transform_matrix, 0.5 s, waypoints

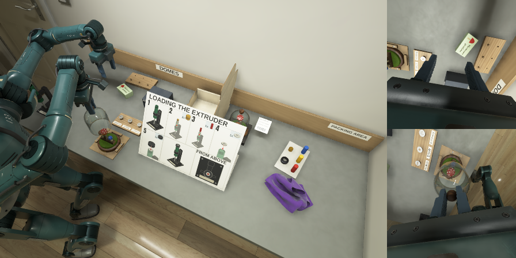R 358 143 253, -2 1 -100, 0 -100 -1, 20. L 386 429 201, 0 -1 -100, 57 82 -1, 60. Base. Camera 658 -515 939, 9 59 -80, 99 -14 0
right matrix: 1.000 -0.002 -0.018 0.358 -0.001 -1.000 0.011 0.143 -0.018 -0.011 -1.000 0.253; gripper: 0.020
left matrix: -0.822 0.570 0.002 0.386 0.570 0.822 -0.009 0.429 -0.007 -0.007 -1.000 0.201; gripper: 0.060
base: 0.000 0.000 0.000

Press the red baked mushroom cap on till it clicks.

right matrix: 1.000 -0.001 -0.018 0.354 -0.001 -1.000 0.013 0.146 -0.018 -0.013 -1.000 0.252; gripper: 0.000
left matrix: -0.823 0.569 0.004 0.387 0.569 0.823 -0.004 0.434 -0.005 -0.001 -1.000 0.201
